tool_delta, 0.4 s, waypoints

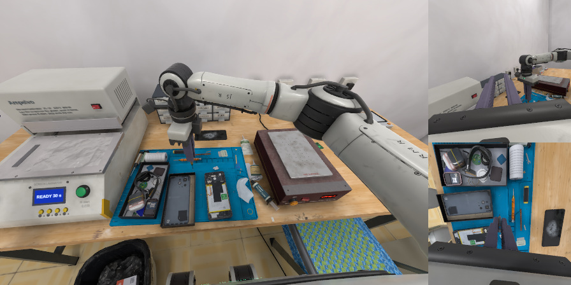R -81 389 312, 0 100 0, 16 1 99, 9. L -370 125 195, 62 -1 79, 79 0 -62, 24. Base. Head -5 46. Camera 480, 0 72 70, 100 0 0

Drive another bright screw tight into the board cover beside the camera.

R500500493500500500491 L500500500
